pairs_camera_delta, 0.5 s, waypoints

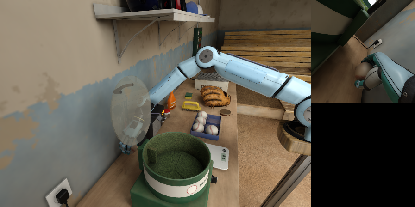R -121 227 836, -16 93 33, -43 23 -87, 63, tips 16 11 125, 22 87 126, 4 92 125, -13 90 121, -27 84 110. Camera 661, -4 -90 -43

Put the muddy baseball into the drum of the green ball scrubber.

position x=+109 y=-91 z=+2 rotation rx=+5.5 ry=+11.9 rz=-3.7 grip=-15 thumb thumb_x=+0 thumb_y=+29 thumb_z=-5 index index_x=-1 index_y=-15 index_z=-1 middle middle_x=+1 middle_y=-11 middle_z=-1 ring ring_x=+0 ring_y=-3 ring_z=+0 little little_x=-1 little_y=+4 little_z=-1
